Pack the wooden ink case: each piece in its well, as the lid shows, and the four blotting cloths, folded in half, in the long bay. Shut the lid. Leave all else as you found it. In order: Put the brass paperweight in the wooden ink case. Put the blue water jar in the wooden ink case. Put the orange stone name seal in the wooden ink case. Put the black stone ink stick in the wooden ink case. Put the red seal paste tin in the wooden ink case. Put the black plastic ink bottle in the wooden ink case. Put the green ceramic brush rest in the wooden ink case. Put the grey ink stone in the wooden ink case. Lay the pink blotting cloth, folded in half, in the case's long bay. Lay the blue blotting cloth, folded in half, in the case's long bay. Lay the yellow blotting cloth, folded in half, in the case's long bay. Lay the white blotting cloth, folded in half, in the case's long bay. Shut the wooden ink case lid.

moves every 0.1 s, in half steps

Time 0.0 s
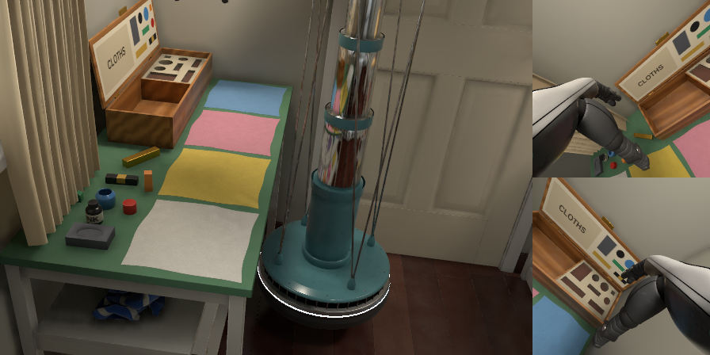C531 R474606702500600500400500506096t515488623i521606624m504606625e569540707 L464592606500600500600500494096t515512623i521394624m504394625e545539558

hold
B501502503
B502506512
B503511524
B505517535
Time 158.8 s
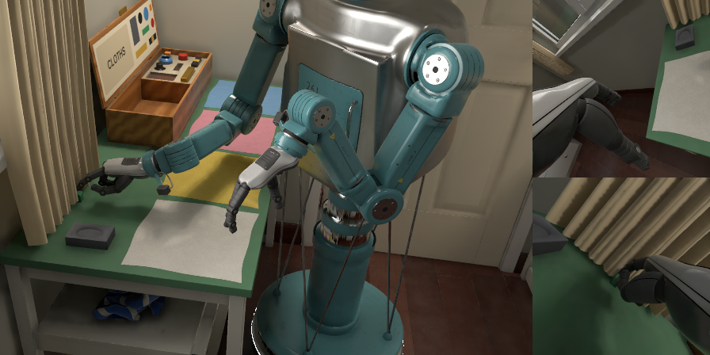C531 R415693526455589503411454507000t533578594i529610621m505540564e493662589 L503657465500600500578500563096t515512623i521394624m504394625e568662494

R494502501
R494502501
R494500501
hold
Ri500501500
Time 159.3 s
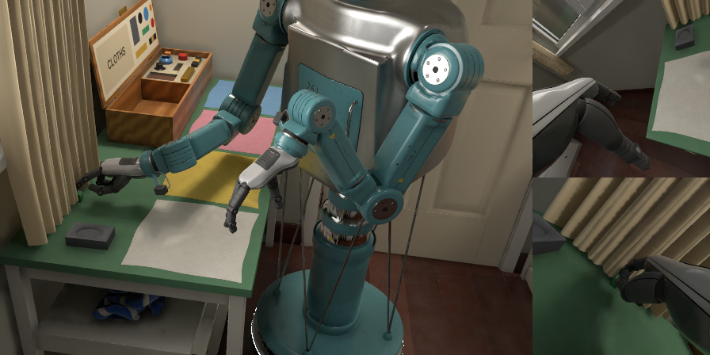C531 R414694526454589503411454507000t533578594i529609622m505540564e492662588 L503657465500600500578500563096t515512623i521394624m504394625e568662494

hold
Ri500502499
hold
R500502500
Ri500502499
R500502500
R500504500
hold
Ri500502500
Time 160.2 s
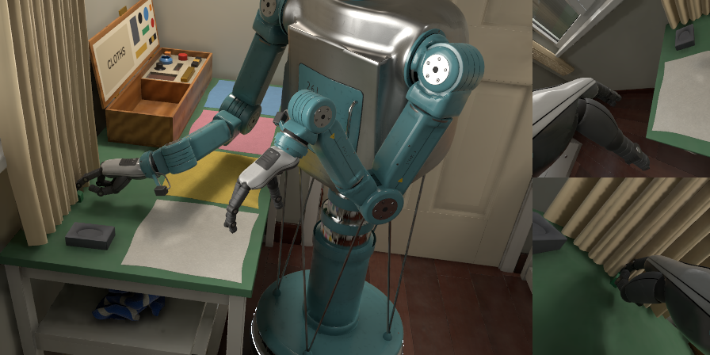C531 R414694526454589503411454507000t533578594i529610621m505540564e492662589 L503657465500600500578500563096t515512623i521394624m504394625e568662494

R500502500
R500504500
hold
R498504500i501500500
R498504500
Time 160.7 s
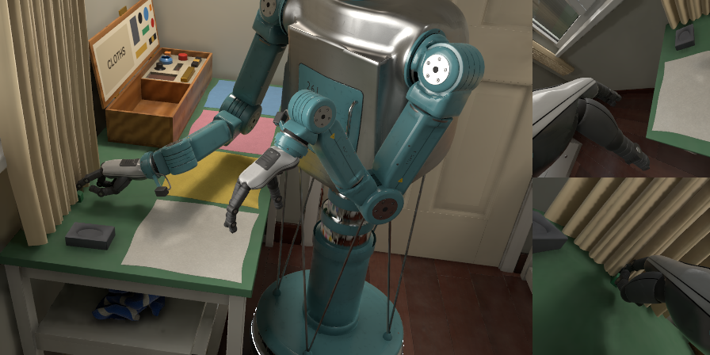C531 R414695526454589503411454507000t533578594i528611621m505540564e493662589 L504657465500600500578500563096t515512623i521394624m504394625e568662494

hold
R500504500
R500506500
Ri501499500
R498506500
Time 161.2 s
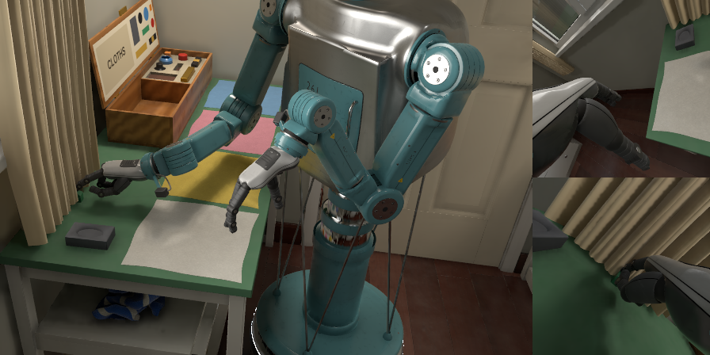C531 R414695526454589503412454508000t533578594i529612621m505540564e493662589 L504657465500600500578500563096t515512623i521394624m504394625e568662494

Ri501498500
R500500500500500500500
Ri500497500
R500500500500500498500i500498501
Ri500497501
Ri499497501
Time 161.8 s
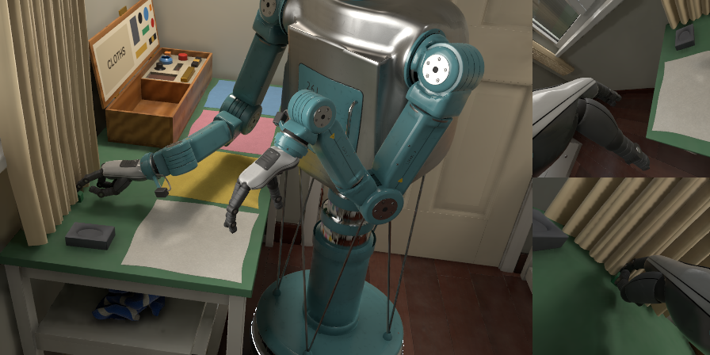C531 R414695526454589503412454508000t533578594i530610621m505540564e493662588 L503657465500600500578500563096t515512623i521394624m504394625e568662494

Ri499498501
Ri499498501
R498502498500498498500i499498501
R498504500i499499501
R500504500
hold
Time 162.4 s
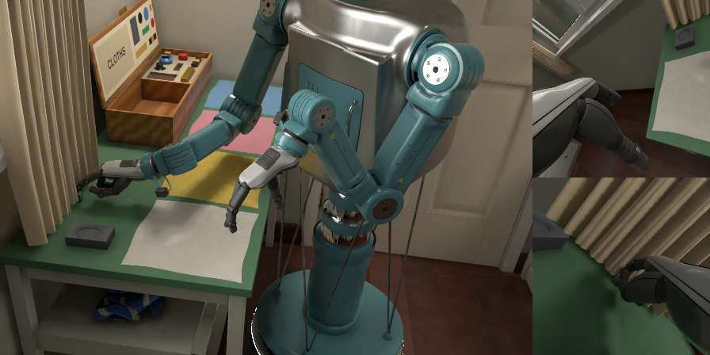C531 R414695526454589503411454507000t533578594i528610621m505540564e493662589 L504657465500600500578500563096t515512623i521394624m504394625e568662494

hold
R504504501
R506504501i501498500
R508504499
R508502499
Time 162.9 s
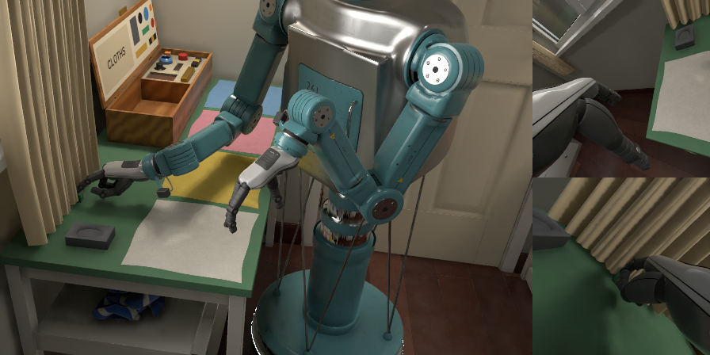C531 R415695526454589503411454507000t533578594i529611621m505540564e493662589 L503657465500600500578500563096t515512623i521394624m504394625e568662494

R508502499i500497501
R506500499i500498501
R506500499i500501500
hold
R502500500
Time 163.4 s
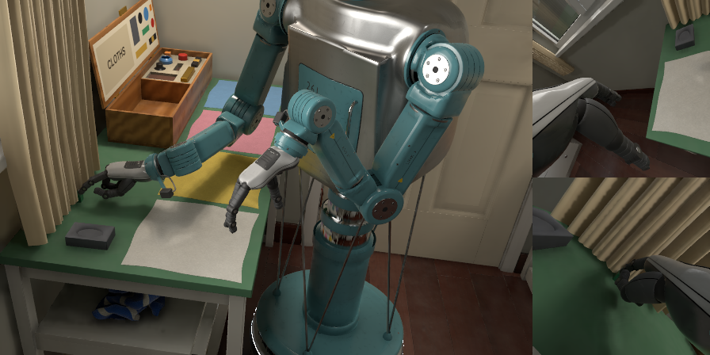C531 R417696526455589503411455507000t533578594i529609622m505540564e494663589 L503657465500600500578500563096t515512623i521394624m504394625e568662494

R502500500
hold
hold
hold
R498496500
R498492500
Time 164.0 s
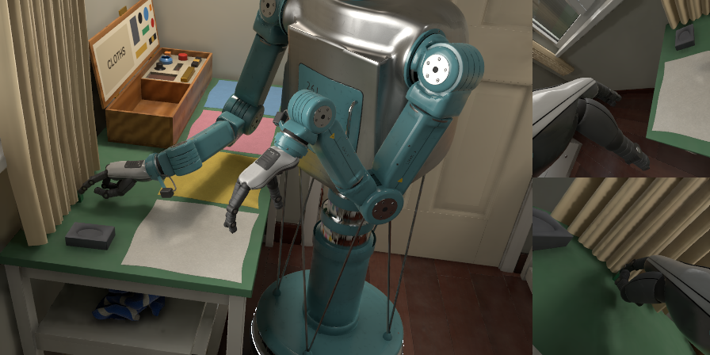C531 R417695526455589503411455507000t533578594i529609621m505540564e494663589 L503657465500600500578500563096t515512623i521394624m504394625e568662494

R498490502
R498492502
R496494501
R494496499
R492498501
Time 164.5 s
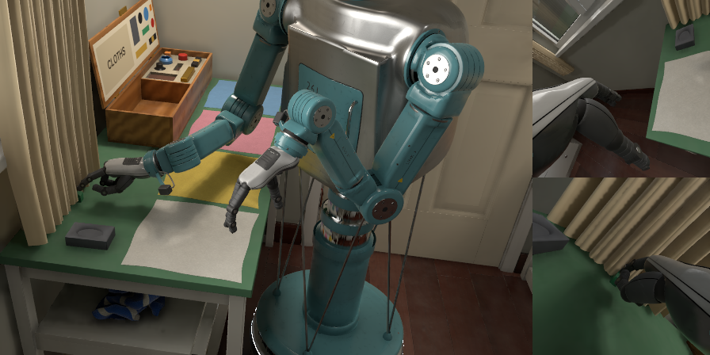C531 R416693526455589503411455507000t533578594i529609621m505540564e494662589 L503657465500600500578500563096t515512623i521394624m504394625e568662494

R492500501
R490500500
R490500500
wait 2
Ri500501500
R500502500
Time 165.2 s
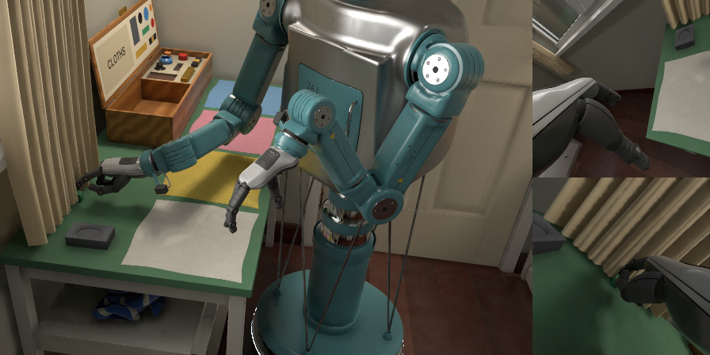C531 R414693526455589503411455507000t533578594i529609622m505540564e493662589 L503657465500600500578500563096t515512623i521394624m504394625e568662494

R500504500
R500506500
R500506500
R500506500i500501499
hold
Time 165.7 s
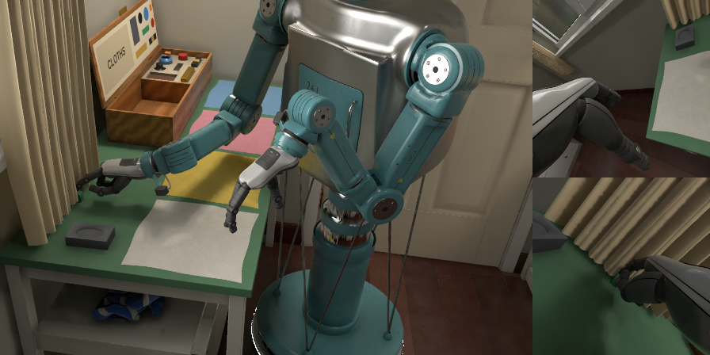C531 R414694526454589503411454507000t533578594i529610621m505540564e493662589 L503657465500600500578500563096t515512623i521394624m504394625e568662494

hold
R498504500i500499500
hold
R500504500i500498501
R500504500
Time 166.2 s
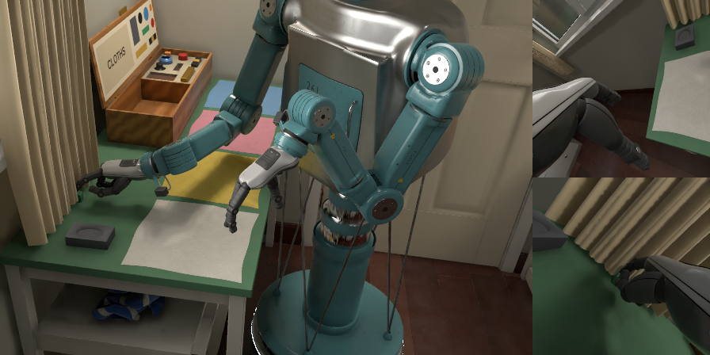C531 R414695526454589503411454507000t533578594i529611620m505540564e493662589 L503657465500600500578500563096t515512623i521394624m504394625e568662494

hold
hold
R498504500i500497501
hold
R500504500i500497502
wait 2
Ri501498501
R498506500i501499500
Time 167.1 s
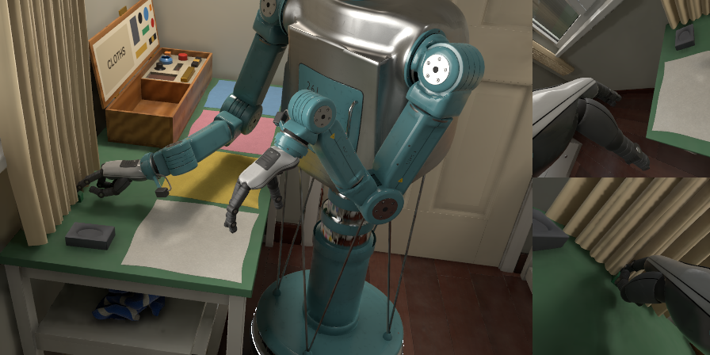C531 R414695526454589503412454507000t533578594i528611622m505540564e493662589 L504657465500600500578500563096t515512623i521394624m504394625e568662494

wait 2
Ri501497501
Ri501496501
R500506500
R502506500i501495501
R504506499
hold
R504506499
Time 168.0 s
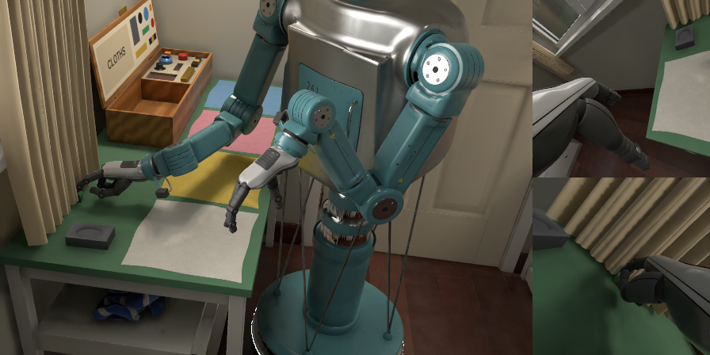C531 R415696526454589503412454507000t533578594i529611620m505540564e493662588 L503657465500600500578500563096t515512623i521394624m504394625e568662494

R504506499500500498500i500494502
R506506499
Ri500494503
R504506501
Ri500494503
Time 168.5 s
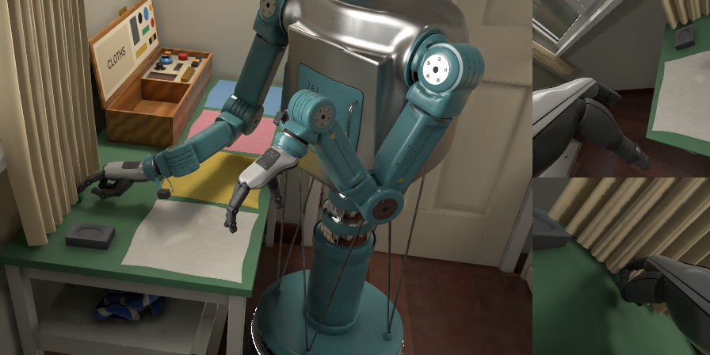C531 R415696526454589503412454507000t533578594i529610621m505540564e494662588 L504657465500600500578500563096t515512623i521394624m504394625e568662494

hold
Ri499495502
Ri499496501
R502506500
R500500500500500500500i499497501
R506494501500500498500i499496501
R514486500
R521472497i500500499
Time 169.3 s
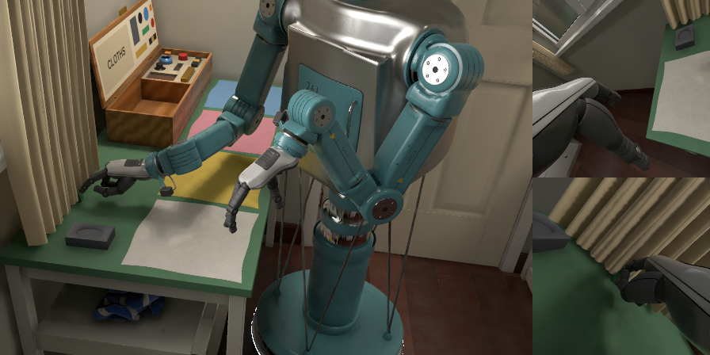C531 R418694526454589503411454507000t533578594i528606623m505540564e495663589 L503657465500600500578500563096t515512623i521394624m504394625e568662494

R523462494502498498500i500503499
R520462487505488495500i501504499
R517468482507478491500
R511472480509474491500
R510476475509472491500
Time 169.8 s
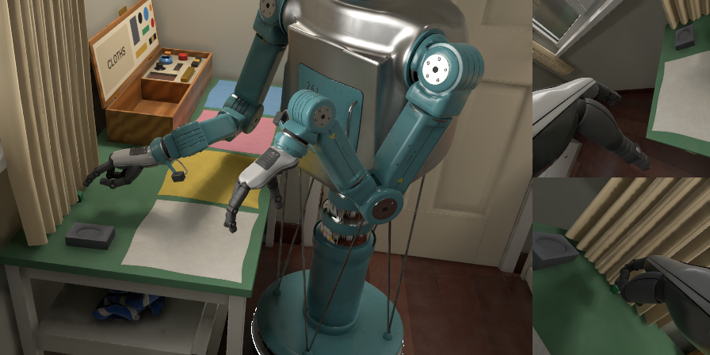C531 R422685522459591501409459490000t533578594i529610622m505540564e494662591 L503657465500600500578500563096t515512623i521394624m504394625e568662494

R508476475509472491500
R508476475510472489500
R508476477510472489500
R508476477510470489500e465486505
R510476475510470489500e463484502
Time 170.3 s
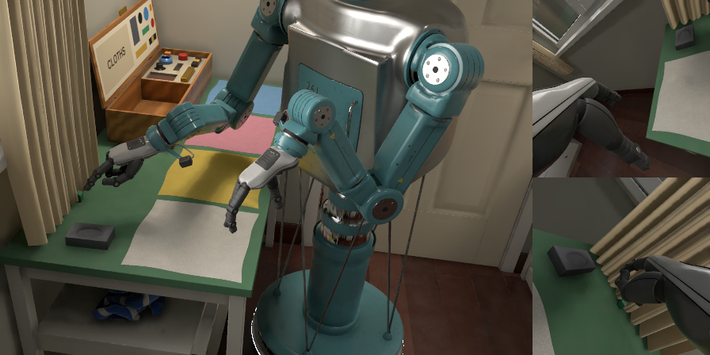C531 R425679515467594500412469463000t533578594i529610622m505540564e487660592 L503657465500600500578500563096t515512623i521394624m504394625e568662494

R508476475509472491500
R510476475509472491500
R510478475510472489500
R508480475510472489500
R504482474509472491500
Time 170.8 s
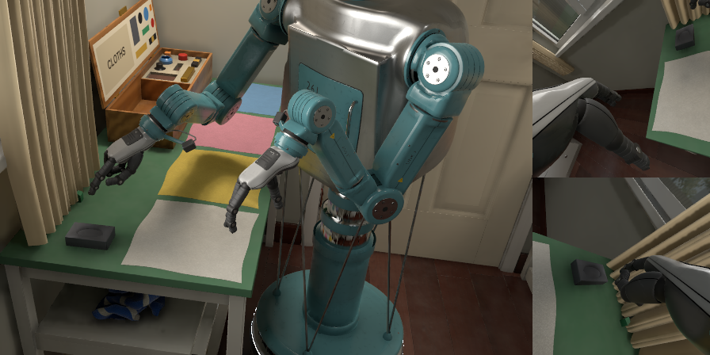C531 R428673509475597502423481439000t533578594i529610622m505540564e479656590 L503657465500600500578500563096t515512623i521394624m504394625e568662494

R502490474511472496500
R500496474510472500500
R498502471510470502500
R496506471510470504500
R496510471510470504500
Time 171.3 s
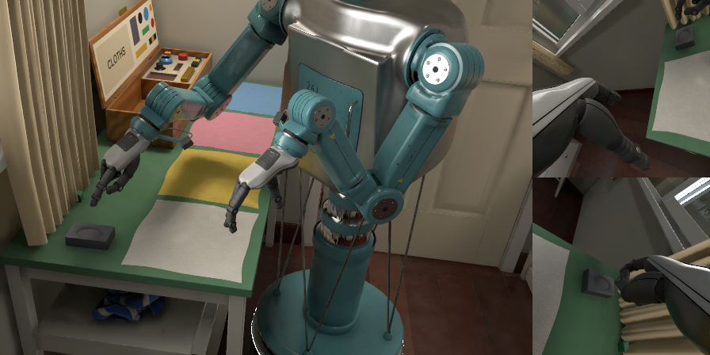C531 R427673502474596504440487421000t533578594i529610622m505540564e472652587 L503657465500600500578500563096t515512623i521394624m504394625e568662494

R496510471510470504500
R494508471508470503500
R496508471510470504500
R496508471510472504500
R496508471510472504500
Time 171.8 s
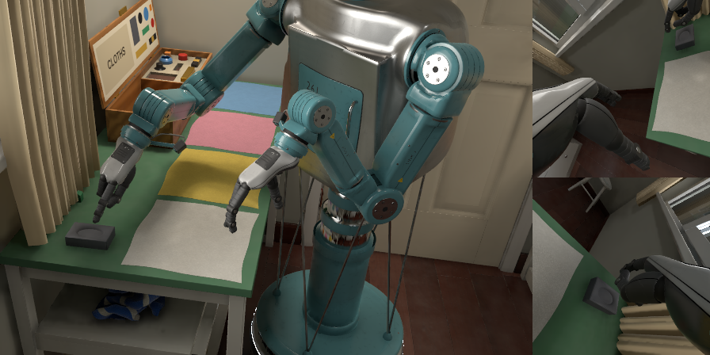C531 R426675494468595505466494406000t533578594i529610622m505540564e467647583 L503657465500600500578500563096t515512623i521394624m504394625e568662494

R494508471509470505500
R496510473509470505500
R497508477508476503500
R497506481506480501500
R498504486504486501500
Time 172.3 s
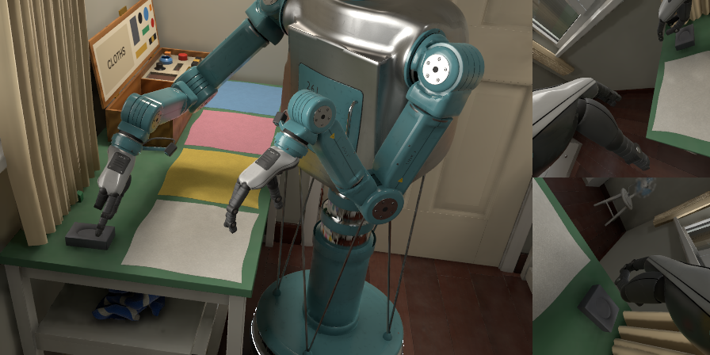C531 R425677488464593505488500401000t533578594i529610622m505540564e463643578 L503657465500600500578500563096t515512623i521394624m504394625e568662494

R499502492502492500500
R501500496500496500500
hold
hold
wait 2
Rt499492510i498500501m500499506
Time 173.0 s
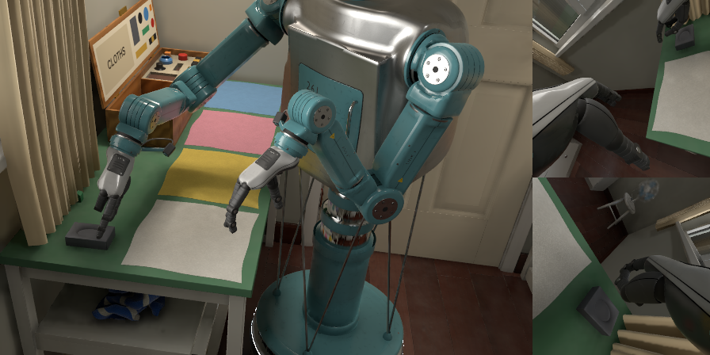C531 R425678487464593504490501400000t533578594i529610622m505540564e462643577 L503657465500600500578500563096t515512623i521394624m504394625e568662494

Rt496469526i496498502m500502527
Rt491441531i493497502m499529554
Rt487427522i494496502m499553554
Rt487443508i496497501m499563535
Rt490460497
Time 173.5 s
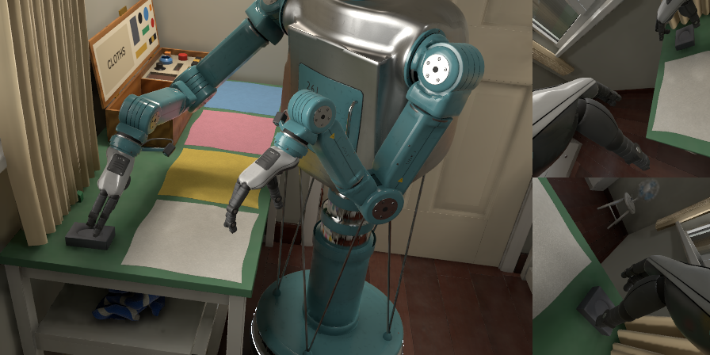C531 R425678487464593504490501400082t519502627i522606624m504593626e462643577 L503657465500600500578500563096t515512623i521394624m504394625e568662494

Rm500522500
hold
Rt499496499
hold
hold
Rt499503501i500492501m500496500
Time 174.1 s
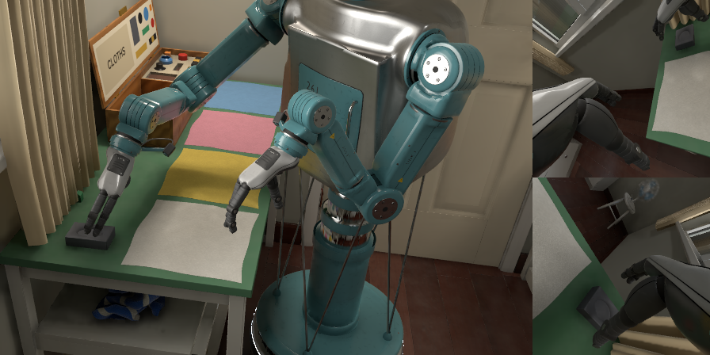C531 R425678487464593504490501400096t516488623i521605624m504606625e462643577 L503657465500600500578500563096t515512623i521394624m504394625e568662494

R500502500t499508501i500487501m500491500
R500506500t500513501i500486501m500488500
R500510500t500512500i500494500m500488500
R500512500t500502500i500498500m500499500
R500512500500500502500t500501500i500499500m500499500
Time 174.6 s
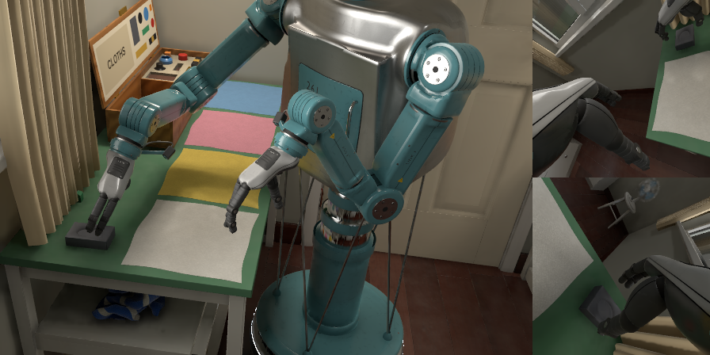C531 R425679487464593504490501400076t515501624i521592625m504593625e463643577 L503657465500600500578500563096t515512623i521394624m504394625e568662494

R500512500t500503500i500498500m500499500
R500512498t500512500i500494500m500495500
R500512500t500501500i500499500m500499500
R500512500t500503500i500499500m500498500
R500512500t500496500i500503500
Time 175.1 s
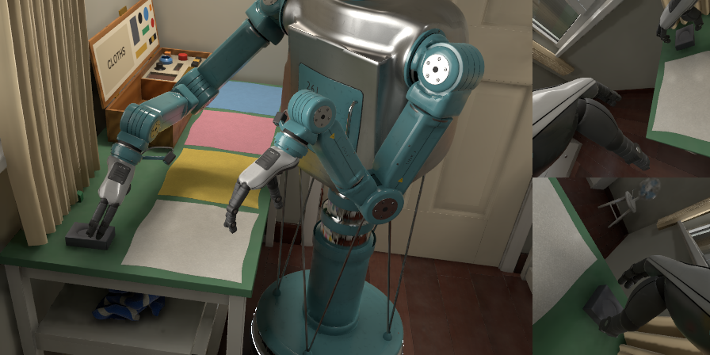C531 R425683487463593504490500400070t515505625i521588625m504591625e464644577 L503657465500600500578500563096t515512623i521394624m504394625e568662494

R500512500
R500512500t500498500
R500512500
R500512500
R500512500
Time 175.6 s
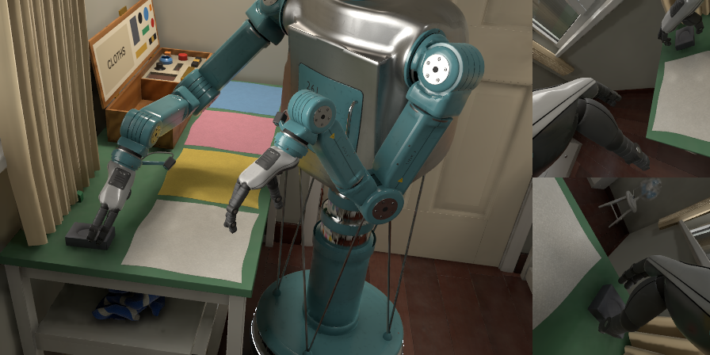C531 R425686487463593504490500400072t515504625i521590625m504590625e465645577 L503657465500600500578500563096t515512623i521394624m504394625e568662494

R500512500
R500512500
R500512500500500502500
R500512500
R500512500
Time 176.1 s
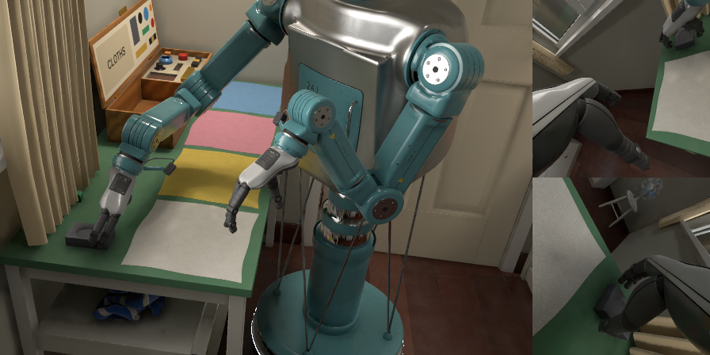C531 R425689487463593504490500400072t515504625i521590625m504590625e466646577 L503657465500600500578500563096t515512623i521394624m504394625e568662494

R500512500
R500512500
R500510500
R500506500
R500504500
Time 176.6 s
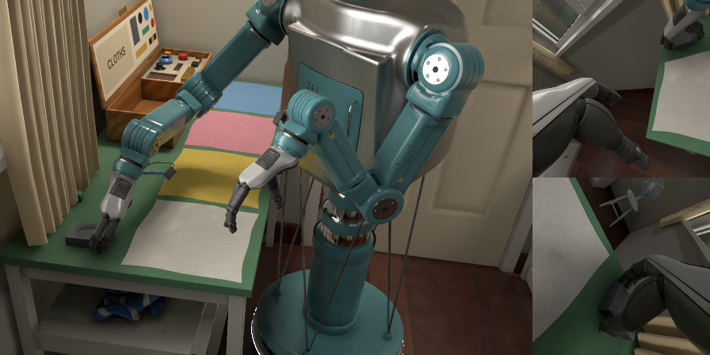C531 R425691487462593504490500400072t515504625i521590625m504590625e466646577 L503657465500600500578500563096t515512623i521394624m504394625e568662494

hold
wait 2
Rt500503500i500496500m500496500
Rt500504500i500495500m500495500
Rt500504500i500495500m500495500
Rt500504500i500495500m500495500
